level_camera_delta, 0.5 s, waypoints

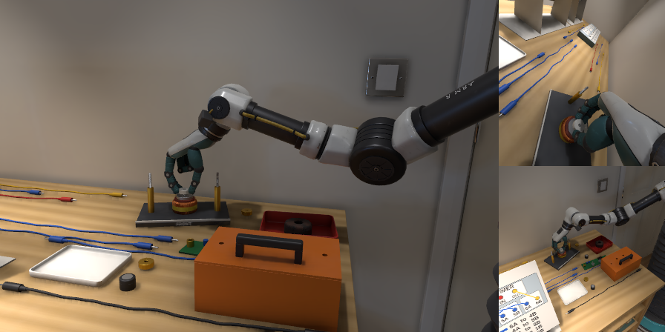R -140 249 811, 0 100 0, -96 0 27, 18, tips 15 30 124, 24 64 125, 6 64 126, -10 40 62, -21 40 56. Base. Camera 1138, 1 23 97, 100 -3 0

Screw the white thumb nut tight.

R499500500500620499485t502515495i498492498m500492497r500501496l500500498 B500500500
